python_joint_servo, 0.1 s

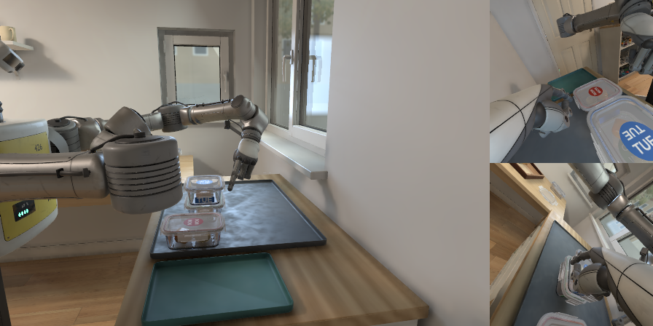R joints 88 34 -72 139 51 -71 50, 428 126 137, 27 2 -96, 25 96 9, 0, tips 27 85 102, 31 118 131, 5 44 70, -11 40 63. L joints 84 57 -66 83 133 -81 -40, 628 168 133, -31 -1 -95, 0 100 -1, 0, tips 27 -85 102, 32 -118 131, 6 -43 70, -11 -40 63. Torso joints 564. Base. Camera 578 -747 402, 9 97 -22, 100 -9 0
right.servo_j([1.541, 0.589, -1.255, 2.425, 0.892, -1.240, 0.881])
right.gripper.move(0.000)
right.move_thumb(0.027, 0.085, 0.102)
right.move_index(0.031, 0.118, 0.131)
right.move_middle(0.005, 0.044, 0.070)
right.move_ring(-0.011, 0.040, 0.063)
left.servo_j([1.469, 0.988, -1.157, 1.448, 2.329, -1.417, -0.698])
left.gripper.move(0.000)
left.move_thumb(0.027, -0.085, 0.102)
left.move_index(0.032, -0.118, 0.131)
left.move_middle(0.006, -0.043, 0.070)
left.move_ring(-0.011, -0.040, 0.063)
torso.move(0.564)
base.move(0.000, 0.000, 0.000)

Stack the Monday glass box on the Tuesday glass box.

right.servo_j([1.530, 0.687, -1.247, 2.436, 1.019, -1.117, 0.662])
right.move_thumb(0.027, 0.086, 0.102)
right.move_middle(0.006, 0.043, 0.069)
right.move_ring(-0.010, 0.040, 0.064)
left.servo_j([1.464, 0.958, -1.158, 1.470, 2.310, -1.376, -0.667])
left.move_thumb(0.028, -0.085, 0.102)
left.move_middle(0.006, -0.043, 0.069)
